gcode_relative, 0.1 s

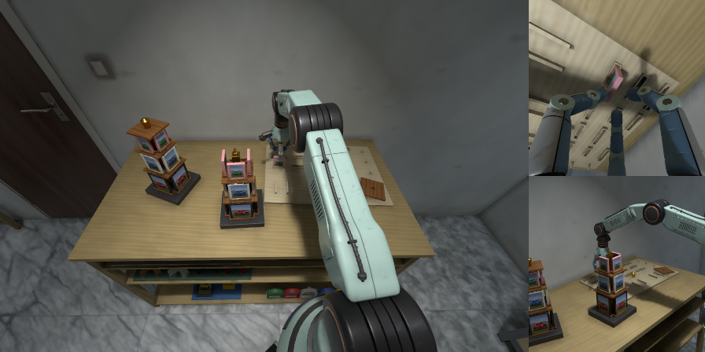R 625 -316 113, 8 -6 -100, 81 -58 10, 32, tips 0 -24 147, 21 12 147, -21 12 146. Base. Head -34 47. Camera 35 165 764, 56 -38 -74, -56 -83 0

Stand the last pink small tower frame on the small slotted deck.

G91 G1 X-0.2 Y0.5 Z-1.3 A0.0 B0.0 C0.0 S31.7
